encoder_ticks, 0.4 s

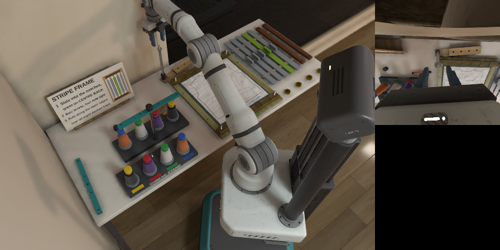R joints 52 51 43 0 86 -10, 495 -553 1051, 0 1 -100, -66 -75 0, 44. Torso joints 469. Base. Camera 213 562 1998, 9 -57 -82, -99 -10 -4
2638,2625,2540,2048,3032,1930,44,469,0,0,2048

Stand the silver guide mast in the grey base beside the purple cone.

2639,2620,2597,2048,2981,1929,44,469,0,0,2048
